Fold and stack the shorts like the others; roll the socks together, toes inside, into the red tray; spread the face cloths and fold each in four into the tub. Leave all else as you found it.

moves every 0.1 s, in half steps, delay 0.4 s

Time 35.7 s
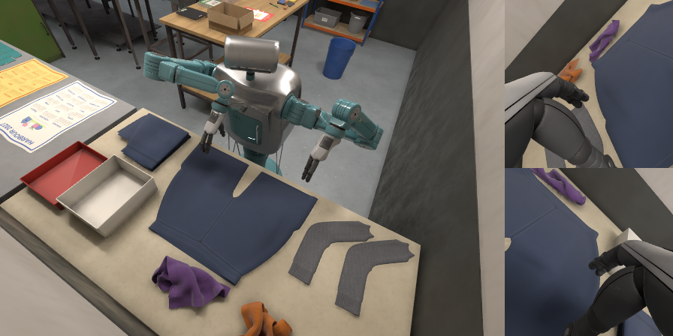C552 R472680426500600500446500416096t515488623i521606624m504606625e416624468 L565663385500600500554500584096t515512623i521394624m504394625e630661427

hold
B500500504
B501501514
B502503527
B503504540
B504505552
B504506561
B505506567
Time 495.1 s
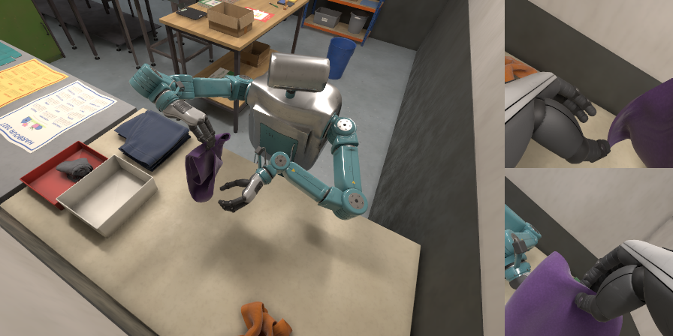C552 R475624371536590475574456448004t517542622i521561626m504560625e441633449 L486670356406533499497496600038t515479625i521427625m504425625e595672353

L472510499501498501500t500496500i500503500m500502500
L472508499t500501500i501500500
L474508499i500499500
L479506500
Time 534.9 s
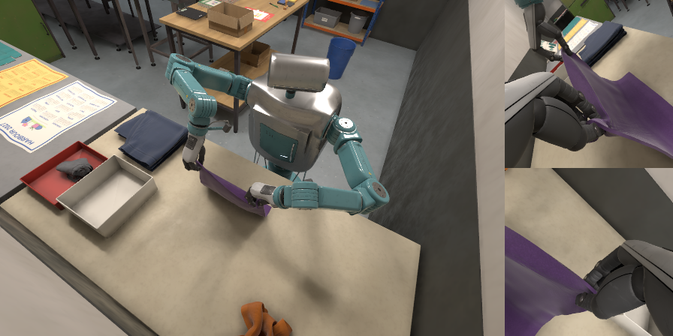C552 R464666382511598517447521418000t515542623i520556625m504554625e440622460 L515673351488599507587514453000t518458623i523443625m505448622e604656351

R485530478501500499500 L488526481
R485532478 L488528481499498499500
R486530480 L488528481499498499500
R488530481500500500500 L488526481500496500500
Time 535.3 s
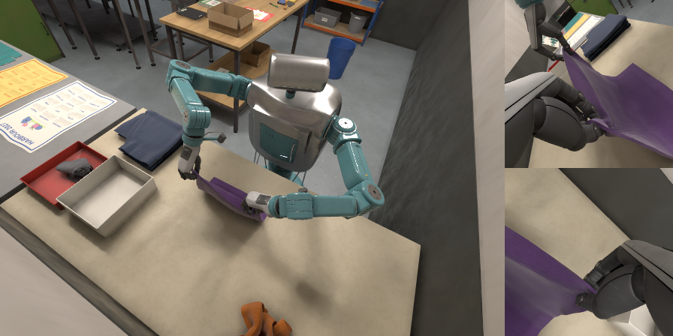C552 R460672377512597520447523418000t515542623i520556625m504554625e440625456 L513679346488599507588514455000t518458623i523443625m505448622e601658351

R488530481501500499500e505512486 L489526482
R488530481 L491526484499498501500
R488528481 L491526484499498501500
R489528482500500500500 L491524484500498500500
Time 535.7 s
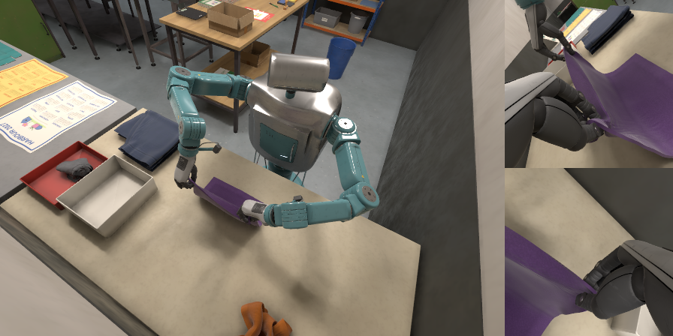C552 R457679372512597520447524418000t515542623i520556625m504554625e440629452 L510684342488599506589513457000t518458623i523443625m505448622e598661351

R486528482 L491524484500498500500
R488528484 L491524484500498500500
R489528482501500499500 L492524485500496500500e492502501
R489528482 L492522485
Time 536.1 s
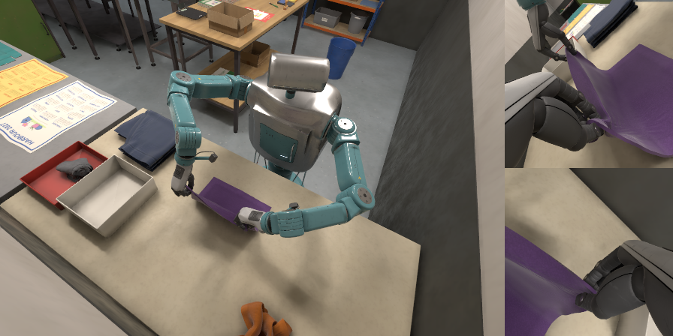C552 R455685368513597521448525419000t515542623i520556625m504554625e441632449 L508690338487599506590514459000t518458623i523443625m505448622e596663352

R488526484 L491520486499498499500
R489526485 L491522486499498499500
R491526484 L491522486
R489524482500500500500 L492522485500496500500
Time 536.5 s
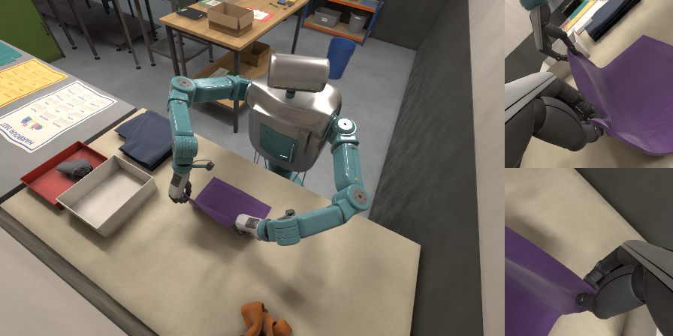C552 R452692364514597522448526419000t515542623i520556625m504554625e443637445 L505696334487599506591514461000t518458623i523443625m505448622e593665352

R488524484 L491520486
R488524484 L492520488500496500500
R489526482501500501500 L492520488
R489524482 L492520485499498501500
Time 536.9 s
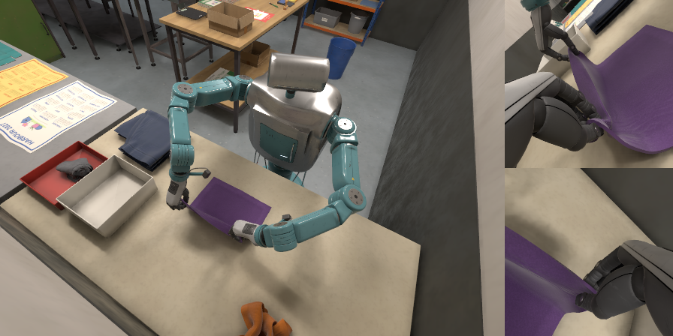C552 R450697361514597522448526419000t515542623i520556625m504554625e444640443 L503700332488599506591513462000t518458623i523443625m505448622e590666352

R491526484501500499500 L492520485499498501500
R489524485 L492520488500496500500
R488524484 L492520488
R489524482 L494520486500496500500
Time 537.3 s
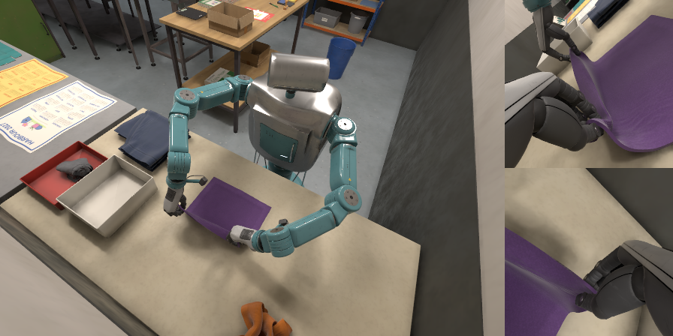C552 R448702358514596523448527419000t515542623i520556625m504554625e446644439 L502704329488599506592514464000t518458623i523443625m505448622e587668353

R491524484 L494516489
R491520486 L494514492499498499500
R494514492 L495510493499498499500
R496508496 L498506496
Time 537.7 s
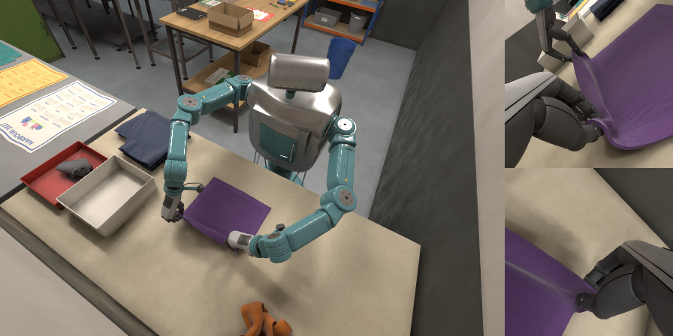C552 R445708354515596523448528419000t515542623i520556625m504554625e450650435 L500709325487599505593514466000t518458623i523443625m505448622e583669354

R497502497
hold
hold
R500496500 L500498500
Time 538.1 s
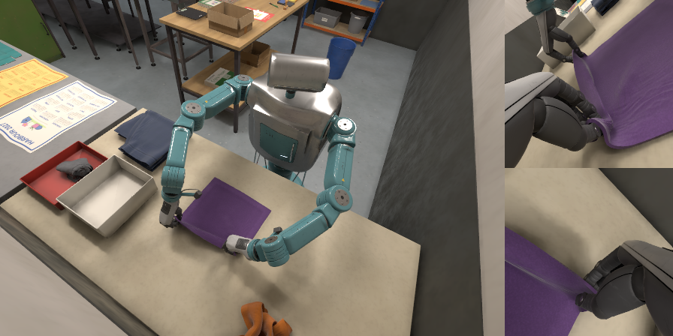C552 R444712351515596523448528419000t515542623i520556625m504554625e452652432 L498712324487599505594513468000t518458623i523443625m505448622e581670355

R500492500 L500494500500502500500
R500484503497500503500e492480509 L501488501500504500500
R505478507495500503500 L502482504500508500500
R508470512492500503500 L505476507500508500500
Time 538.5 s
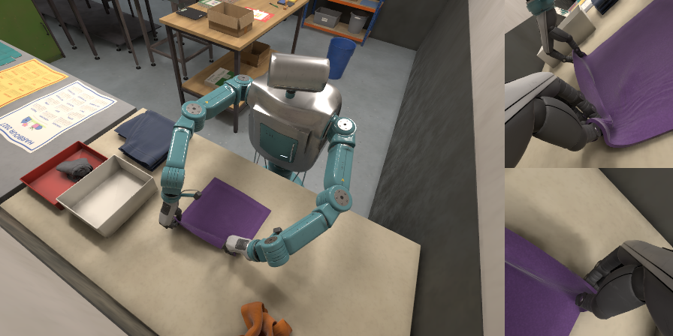C552 R444712351515596523448528419000t515542623i520556625m504554625e453653432 L498712324487599504594513468000t518458623i523443625m505448622e581670355

R509468516493500505500 L506474508500508500500
R512468519492500506500 L509474511501510501500
R514468520490500505500 L509474514501512501500
R514470523490500505500 L509476516500514500500
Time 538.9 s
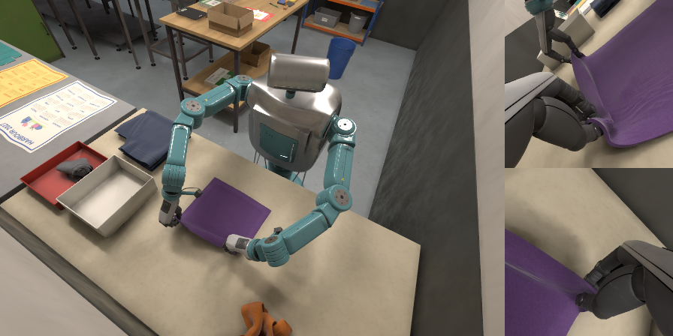C552 R444709351513597521448525419000t515542623i520556625m504554625e451649434 L499709324487599505593513465000t518458623i523443625m505448622e581669355

R517472526492500506500 L511478518500518500500
R519474527492500506500 L512480519500518500500
R517476529492500506500 L512482519500516500500
R517478529493500505500e485474529 L514484520500514500500e514490496
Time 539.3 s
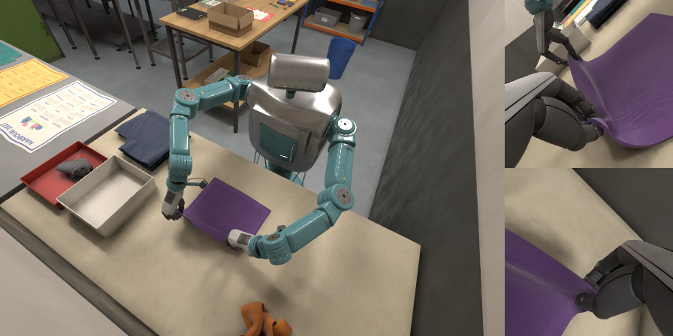C552 R446702355509598515447518417000t515542623i520556625m504554625e445643441 L500704326487599506590514459000t518458623i523443625m505448622e582667354

R519480530495500503500e488476529 L514484520500512500500
R519480530495500503500e489478528 L514486520500512500500
R519484530493500505500 L515488522500512500500
R519486530493500505500 L515490522500514500500
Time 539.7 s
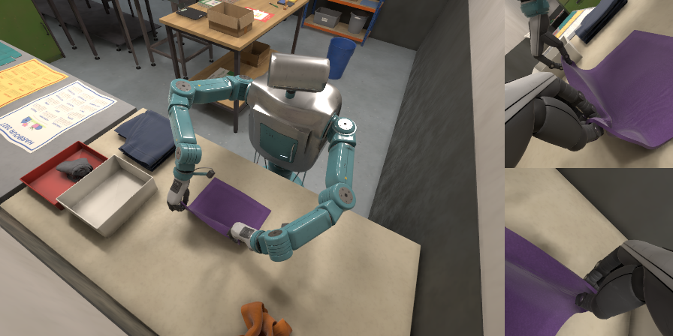C552 R450697360505600508446509416000t515542623i520556625m504554625e440638447 L503699331488599507584514448000t518458623i523443625m505448622e582665354

R520488531493500505500 L515492522501514499500
R519490533493500505500 L514494523501514499500
R519496533492500503500 L514498523500516500500
R520500531492500503500 L515500522500516500500
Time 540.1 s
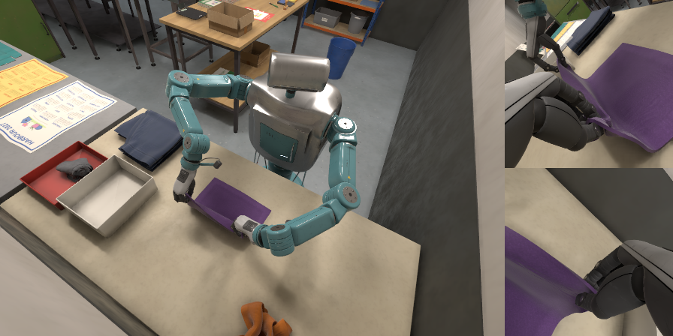C552 R454693367502600503446503416000t515542623i520556625m504554625e438634453 L506696335488599508579514441000t518458623i523443625m505448622e586664353

R520504531493500505500 L515504522500514500500
R519508530495500506500 L515506522500512500500
R517510529495500503500e494498510 L513508522500512500500
R516512527495500503500e498494511 L514508520500512500500
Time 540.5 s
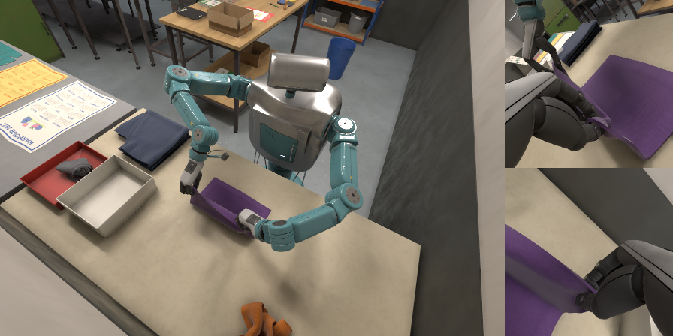C552 R458691373498600497446496416000t515542623i520556625m504554625e436632458 L509695340489599509573514433000t518458623i523443625m505448622e588664353

R514512526495500503500e496500507 L514510520501512499500
R514512523495500503500e495506506 L512512519501512499500
R514514523495500503500e496506504 L511510518500512500500
R514516523496500504500 L512512516500512500500
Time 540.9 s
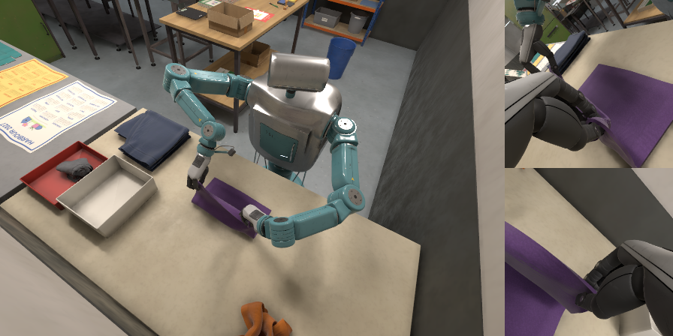C552 R462692379495600492446490416000t515542623i520556625m504554625e434632462 L512696345490599510566514426000t518458623i523443625m505448622e590666353

R513516522496500504500 L511512515500512500500
R511514521495500503500 L511512515500512500500
R510514519495500503500 L509512514500512500500
R510516519495500503500 L508512512499510499500
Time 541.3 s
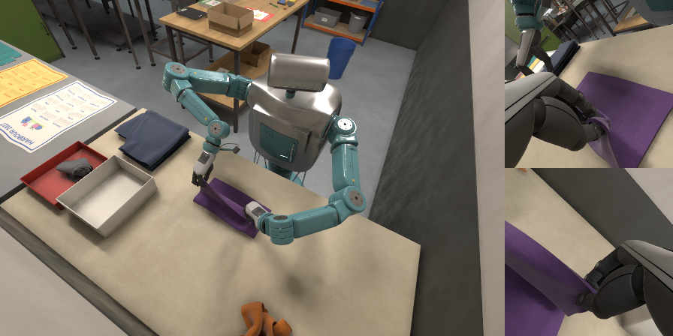C552 R465695384492599487447485417000t515542623i520556625m504554625e433632463 L514698349491599511559514421000t518457623i523443625m505449622e592668352

R511518518496500504500 L508512512499508499500
R509518516497500503500 L511514512500506500500
R509520516497500503500 L509516511500506500500
R509520516496502502500 L508516509500506500500e504502501
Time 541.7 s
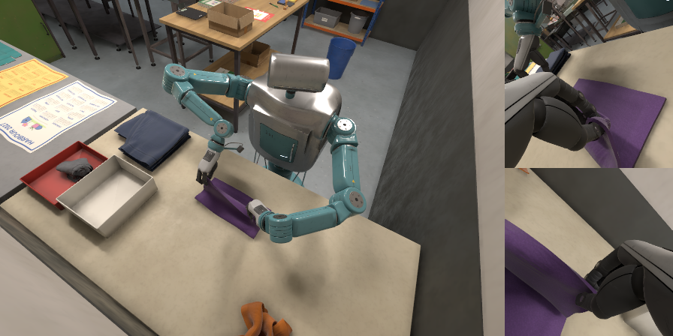C552 R468698389489598483447480417000t515542623i520556625m504554625e432634463 L517701353492599512552515416000t518457623i523443625m505449622e593670353

R508520515497500503500 L506514511500508500500e504500501
R506522514497500503500 L508516509500508500500
R506524514497500503500 L508518509501506499500
R505522512497500503500e501512490 L506518508501506499500
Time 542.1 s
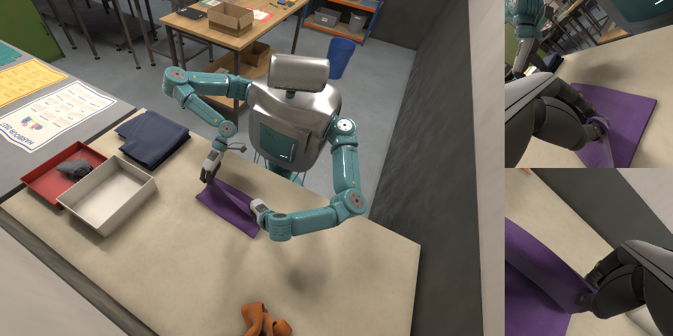C552 R471702392487597480448476418000t515542623i520556625m504554625e432637461 L518704355493599512548514413000t518457623i523443625m505449622e594671353

R508522512497500503500e503512487 L506518508499506499500
R505522510496500502500e505514488 L504516504499506499500
R503520508 L503514503500504500500
R502516507499500501500 L503512503
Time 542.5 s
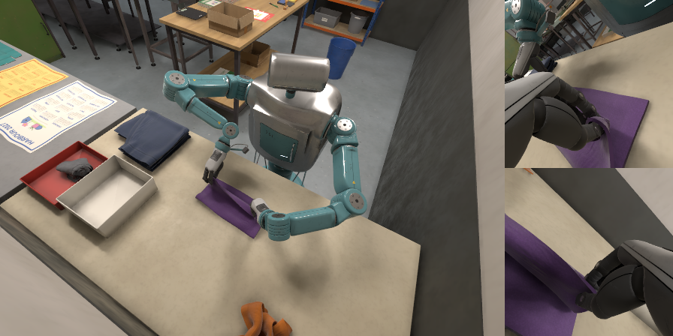C552 R472706395485596477448473419000t515542623i520556625m504554625e432639460 L520707357493599513544515411000t518457623i523443625m505449622e595672353

R500510503 L503508500500502500500
hold
L500502500
hold
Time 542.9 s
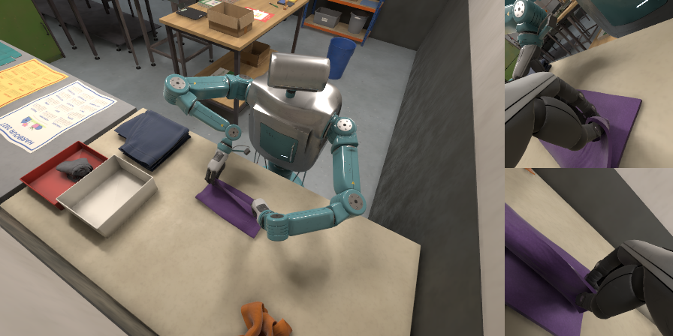C552 R473710397484595475449470419000t515542623i520556625m504554625e433642458 L520710359494599513540514410000t518457623i523443625m505449622e595674354

hold
L501500499499502501500
L501500499497506503500
L503500500495510506500
L503500503494516510500
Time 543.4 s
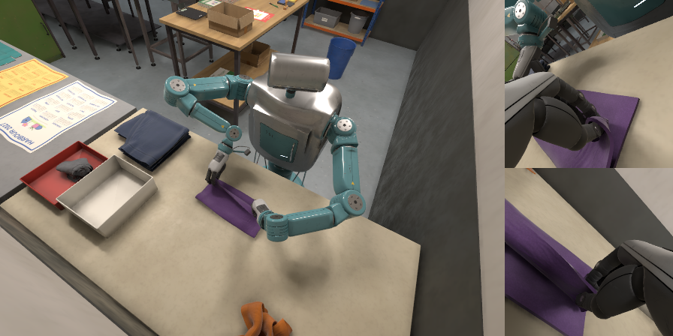C552 R474711397484595474449470420000t515542623i520556625m504554625e433643457 L521711359494599513540515409000t518457623i523443625m505449622e595674354

R500502500 L504500504492520515500
L504500501491522516500
L504500501490522518500
R499502501 L504500501490522518500
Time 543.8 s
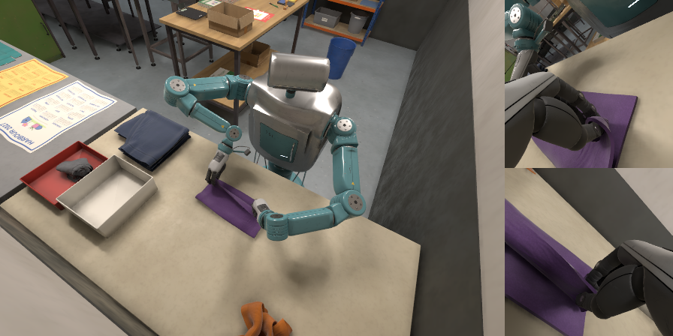C552 R474711397484595474449470420000t515542623i520556625m504554625e433643457 L521711359490599511532514406000t519457623i523443625m505449622e595675354

L504500501491522516500
L503500503491522516500
R500502500503502500500 L504500504491524516500
L506500502490524518500
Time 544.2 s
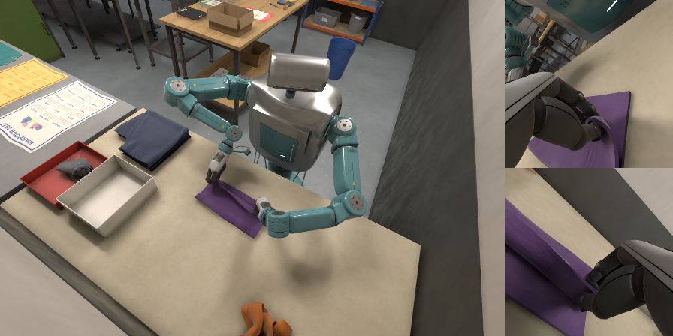C552 R474711397484595474449470420000t515542623i520556625m504554625e433643457 L521711360479598507515510402000t519457623i523443625m505449622e597676354

L504502501490522518500
L503502503491522516500
R499504501 L503500503491522516500e507496498
L504500501491524516500
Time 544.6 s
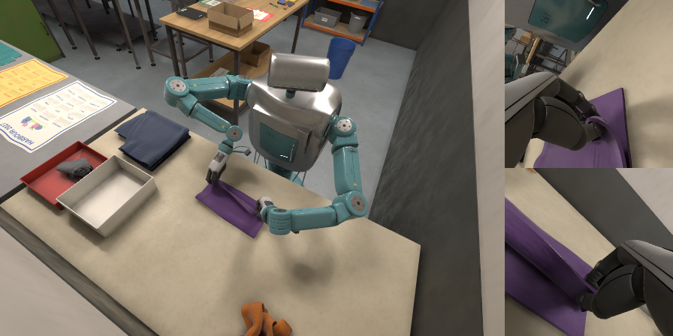C552 R474711397484595475448470420000t515542623i520556625m504554625e433643456 L522711361468595505498505400000t519457622i523443625m505449622e598677354

R500502500 L504500501491522516500
L504500501491522516500
L503500503492520515500
L503500503494518513500
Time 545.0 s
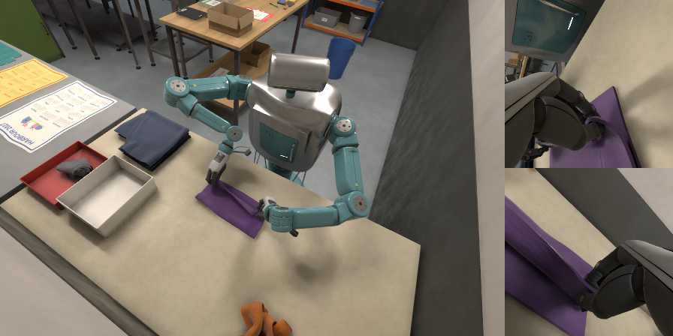C552 R474712397484596475448470420000t515542623i520556625m504554625e433643456 L522711361457590505481497402000t519457622i523443625m505449622e600677354

R501502501 L501500501495512509500
L501500499496508504500
R500500500 Li497516494
L500500500
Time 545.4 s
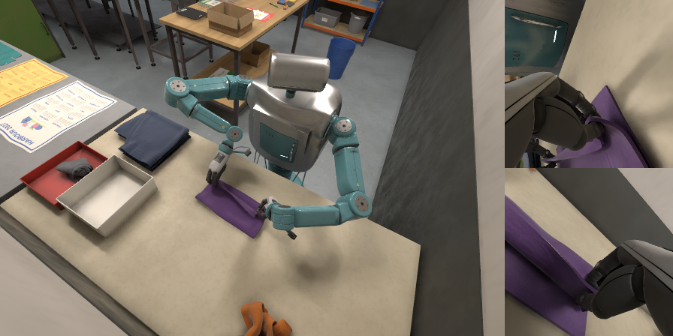C552 R474712397484596475448471420000t515542623i520556625m504554625e433643456 L522711362448585507468488406000t519457622i523443625m505449622e602678354

hold
hold
Lm500502500
hold
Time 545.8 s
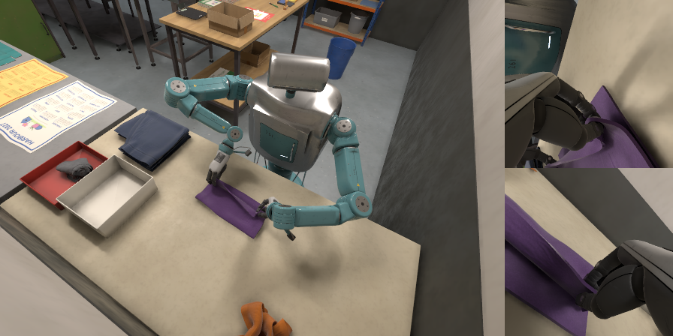C552 R474712397484596475448471420000t515542623i520556625m504554625e434644456 L522711362447584507465486407000t518457622i521443625m504449622e602678354

hold
R500500503505498497500 L502500504
R503500505512498492500t502514495i500488496m500496498 L502502507t500487495i500512495m500499500
R503500505514500491500t501500499i501499499m500504500 L503502508t499502499i501501498m500492502
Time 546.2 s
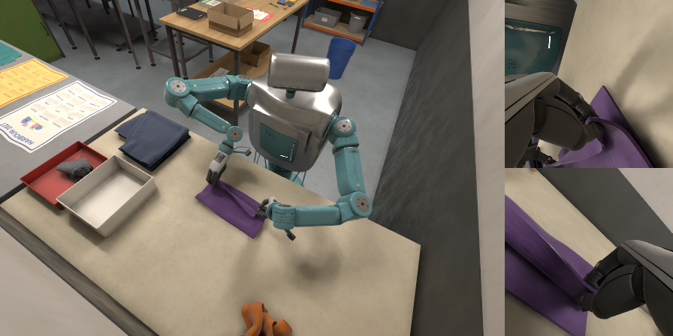C552 R474712397484596475448471420000t515542623i520556625m504554625e434644456 L522711362447585507465486407000t517457623i520443625m504449622e602678354

R503500505515500489500t500495501i501501500 L503502508t498507502i501499500m500492503
R503500505516500491500t500488501i501508500m500511501 L503504511t497514502i500493500m500487503
R504498504516500491500t500492502i501504501m500505501 L502504515t498511502i500495501m500493502
R505500507514500491500t500490500i500508500m500507500 L503506518t499511500i500492500m500492500
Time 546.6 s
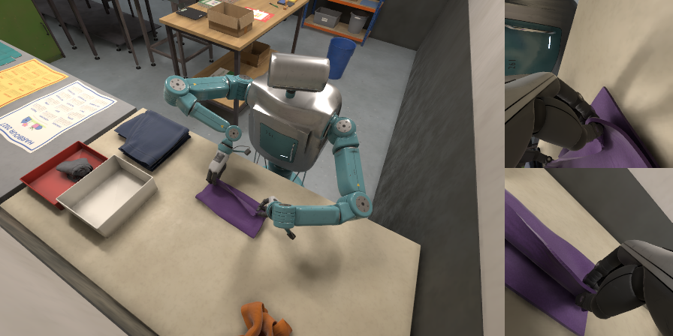C552 R475712399488598482448478418000t515541623i520556625m504554625e433642458 L523711363447585507465486407000t518457623i521442625m504448622e603678354

R505500510512500492500t500491500i500508500m500507500e500488506 L504506522t500502500i500499500m500499500
R506502511512500492500e503486503 L507506525t500505500i500495500m500495500
R508500509512500492500e499492504 L507506525501500501500t500507500i500492500m500493500
R508498512512500492500e498498506 L508504524
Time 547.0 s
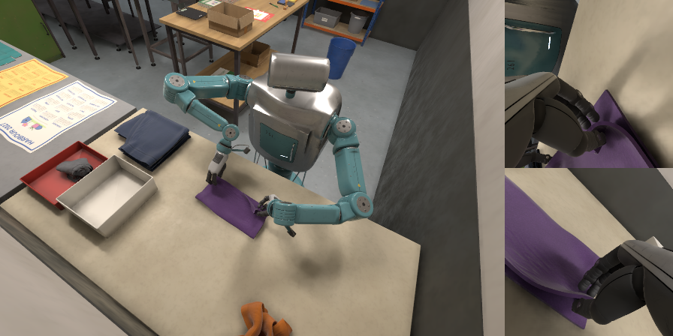C552 R476712400494600492447490416015t515532625i521562626m504562626e432641459 L523712366447584507465486407017t515469625i521437626m504437625e604679355

R508498512512500492500e498496506 L511502523i500495500
R508494512509500492500e499492507 L513496522m500498500
R508492512508500494500e499490507 L514496523
R505488510505500497500 L512490519500500500500
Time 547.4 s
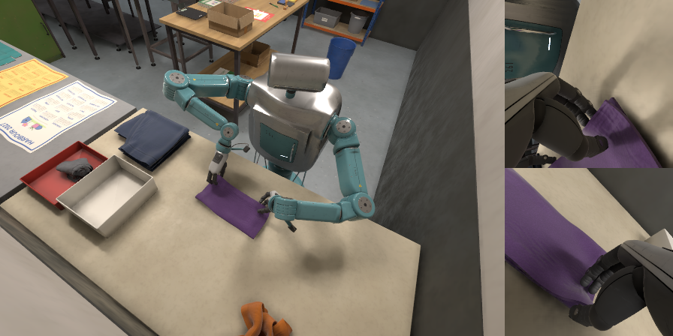C552 R477712403500600501446501416029t515524624i521569625m504569625e432639460 L525713371447584508465486407030t515476624i521431625m504431625e606680355

R505484507504500498500 L514482515
R503474503 L515472510
R500468500 L513468506
R500478500 L507478501
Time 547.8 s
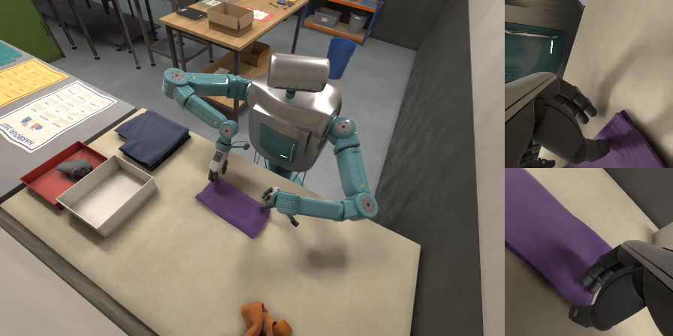C552 R479711405505600508447509416030t515524624i521569625m504569625e432637462 L527712375447584508465486407036t515479624i521428625m504428625e609680356

R500492500
L500500500
hold
Rm500501500
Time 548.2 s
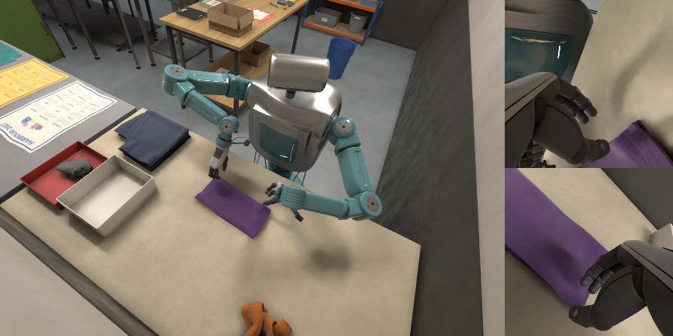C552 R480705406505599509447510416030t515524624i521569625m504569625e432634463 L530707377446584507465486407036t515479624i521428625m504428625e612679355

R499500501 L499498499501498499500
R496498502500498500500t500499500i500501500 L498496496501494496500
R492496503499494501500 L498492493501486493500e501486496
R489494506497490500500i500502500m500501500 L498488490504480490500
R488492508496488502500t500499500i500501500 L498486487505476488500
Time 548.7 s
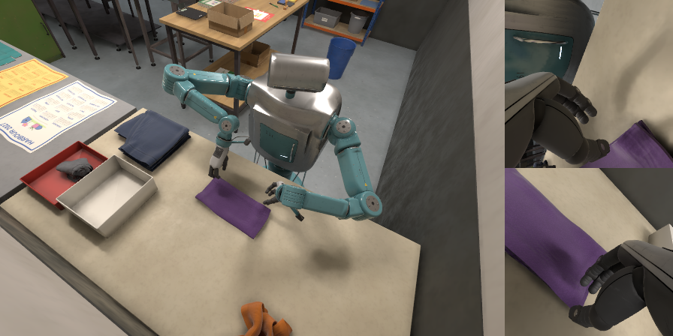C552 R480705406505599509447510416030t515524624i521569625m504569625e432634464 L530706377446584507465486407036t515479624i521428625m504428625e612678355

R485490508496488502500t500498500i500502500m500502500 L496486486505474486500
R482490508496488502500i500501500 L495488485506472484500
R481490510496488502500t500498500i500502500m500502500 L493488483506472484500t500501500m500499500
R481490510495488503500 L493490483506472484500
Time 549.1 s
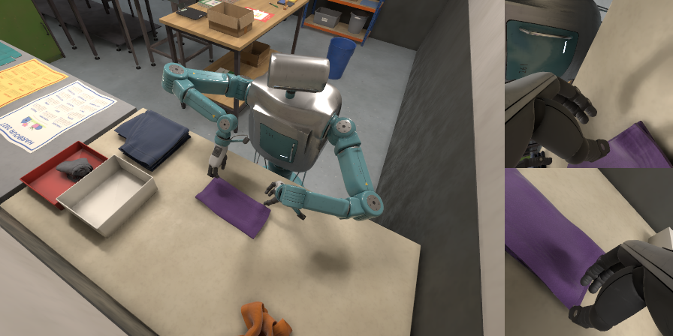C552 R478704407505600508450509414032t515523624i521570625m504570626e431634467 L530705376450587504473489404036t515479624i521428625m504428625e612676355

R481490507495488503500t500498500i500502500m500502500e491500540 L495492482506470484500
R481490507496488502500 L493494483505470486500
R481490510496488502500t500498500i500502500m500502500 L492496482505472486500i500499500
R479490508496488502500 L492496482506472487500
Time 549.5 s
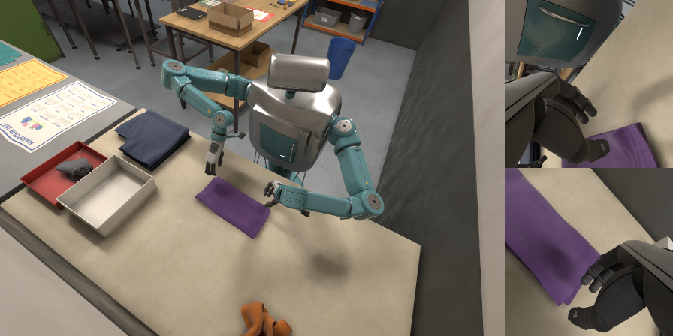C552 R475702409503600505458506410035t515522624i521572625m504572626e428635474 L529702372460592499492495400036t515479624i521428625m504427625e610674354

R479490508496488502500t501497500i500502500m500502500 L492498482508470488500
R478490507497488500500m500502500 L493502481506470490500
R478490507499488499500i500502500 L492504479508470491500
R475490507500490500500t500497500i500502500m500503500 L490506478509470492500e506494500
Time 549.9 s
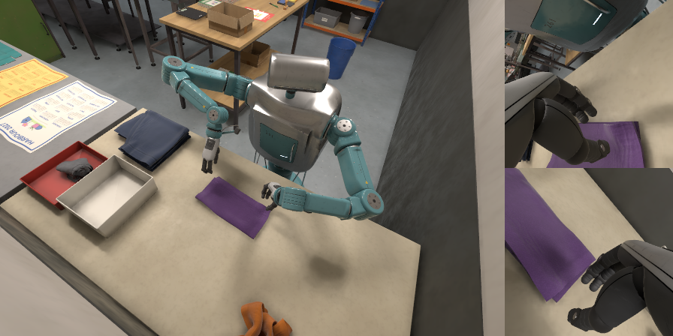C552 R470700410501600502466502406039t515520624i521574625m504574626e426636483 L528701369471596495513499401037t515479624i521427625m504427625e609672353

R475488507499490501500i500502500 L490508478508468494500
R473488506499490501500t500497500i500503500m500503500 L489508477508468494500
R472490507499488499500 L489510477508470494500
R472490507499488499500t500497500i500503500m501503500 L490512478507470493500
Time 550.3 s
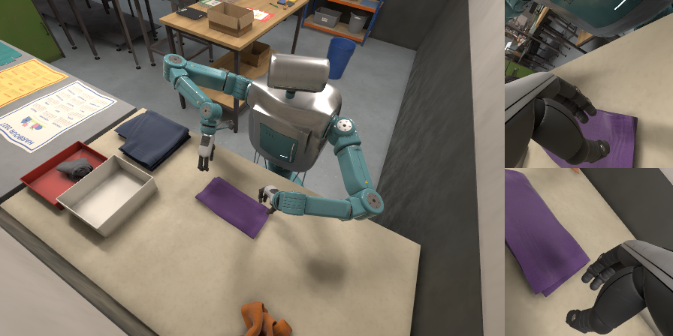C552 R465697412501600499476500403044t515517624i521576625m504576626e425639494 L527701364481598496537503407038t515479624i521427625m504427625e609671353

R473490506499490501500 L492512479507468493500
R478490504499490501500t500497500i500503500m500503500 L492510482508468494500
R480492504497488500500 L493512483508470494500
R482494505497490500500t500497500i500503500m500503500 L494512489508470494500
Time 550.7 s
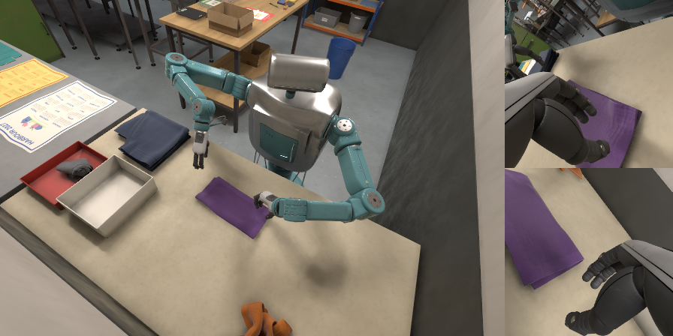C552 R460695413500600499483499402049t515515624i521579625m504579626e425641500 L525703360486599498555506417038t515479624i521427625m504427625e609671353

R483494504500490500500m500502500 L495512493508470494500
R485494502500492500500t500496500i500503500m500503500 L498514496505480497500
R483494504t500498500 L501518499501492499500
R485496505500498500500t500497500i500503500m500503500 L500522500500496500500
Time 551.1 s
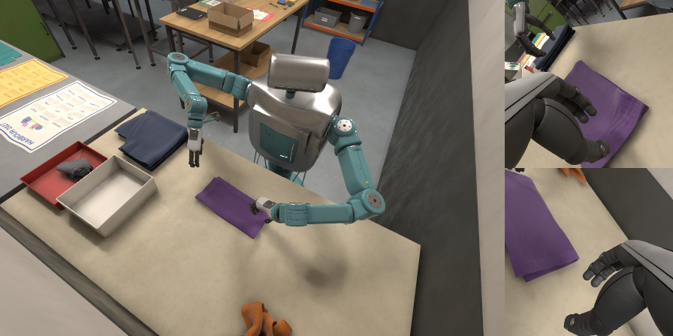C552 R455693414500600497492497400055t515512624i522582625m504582626e426644507 L523706355492600502575507434038t515479624i521427625m504427625e611672354

R486496504500496500500 L500522500
R490498502t500497500i500503500m500502500 L501520501500498500500
R494498500500498500500m500502500 L501518501499498501500
L500512500
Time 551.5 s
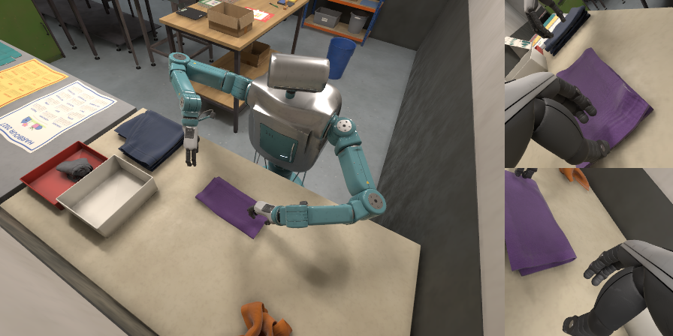C552 R451692415500600497496497400061t515509624i522585625m504585626e426645510 L523709355494600504583507444038t515479624i521427625m504427625e612674354

R499500501 L500508500
Le501494499
hold
hold
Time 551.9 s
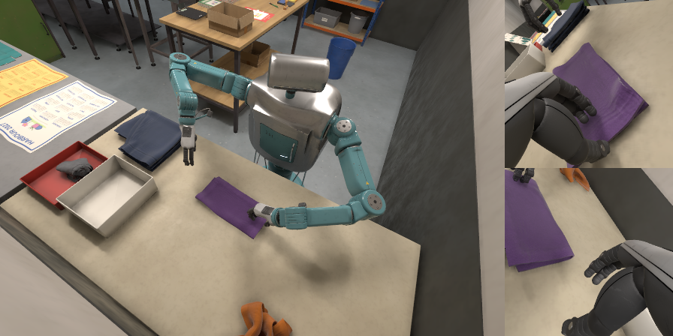C552 R449691415500600496498496400066t515506624i522588625m504587626e426646510 L523713355494600504584507446038t515479624i521427625m504427625e613675355

hold
hold
L500502500501498499500
L500504500
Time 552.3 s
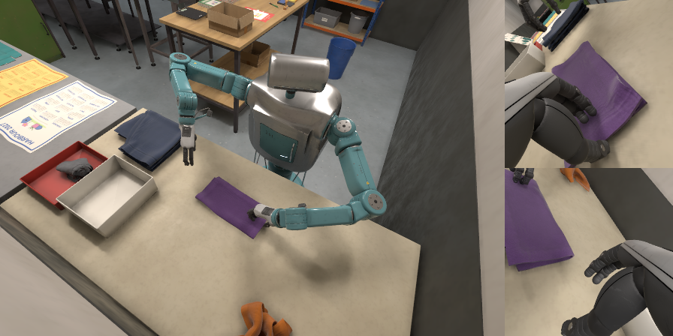C552 R449691416500600497499497400067t515506624i522588625m504588626e426646511 L523714355493600504584508446037t515479624i521427625m504427625e613675355

L500506500
L500506500
L500506500
L500506500
hold
